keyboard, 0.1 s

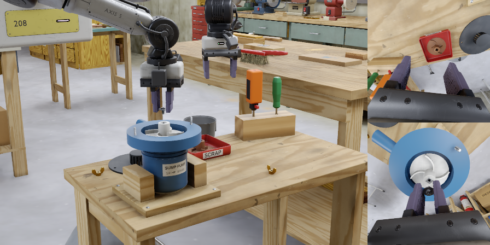R -54 299 1207, 0 100 0, 99 0 -14, 19. L 98 269 1462, 1 100 -1, -100 1 -8, 64. Base. Camera 526, 0 27 96, 100 2 0

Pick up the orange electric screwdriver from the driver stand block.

R> f2 x19 L> d12 r2 w22 q1
